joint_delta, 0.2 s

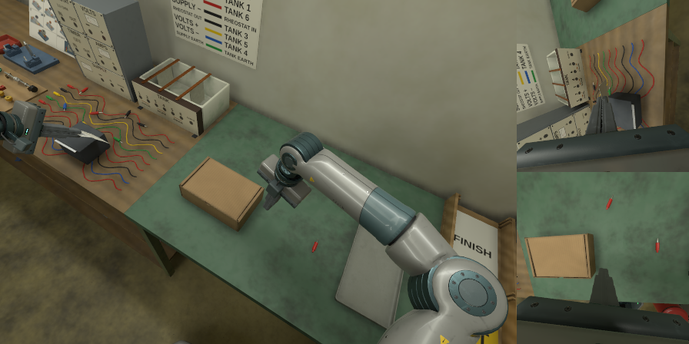R joints 107 27 -98 93 -73 80 -93, 634 -68 1028, 3 16 -99, -37 -92 -16, 0. L joints 116 90 -106 109 83 -55 -76, 612 571 1045, 70 -8 -71, -70 9 -71, 0. Torso joints 653. Base. Camera 244 -118 1687, 59 14 -80, 36 -93 10

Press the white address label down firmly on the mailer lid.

R455464525421490444398500 L490456497575438498633499 B500500500
